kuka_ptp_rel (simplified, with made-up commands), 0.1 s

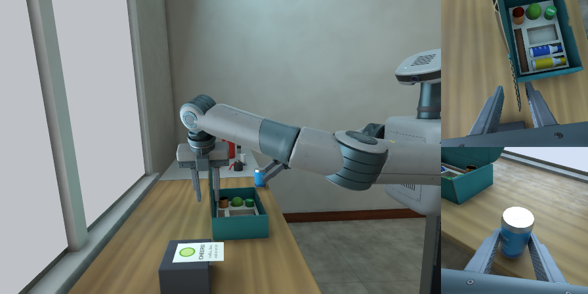R joints 10 72 -10 140 -133 51 37, 565 -322 866, 80 34 -50, 39 -92 0, 52. L joints 98 22 -74 46 -78 99 -61, 785 172 976, 0 -37 -93, -100 0 0, 40. Torso joints 536. Base. Camera 726 884 1248, 2 -98 -18, -100 -1 -5

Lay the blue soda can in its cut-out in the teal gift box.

R: PTP_REL {A1 3.26, A2 0.15, A3 -1.89, A4 -0.04, A5 1.33, A6 1.59, A7 -3.16}
R: GRIP(47.0)
L: PTP_REL {A1 0.00, A2 -0.03, A3 -0.01, A4 -0.06, A5 -0.01, A6 0.01, A7 -0.03}
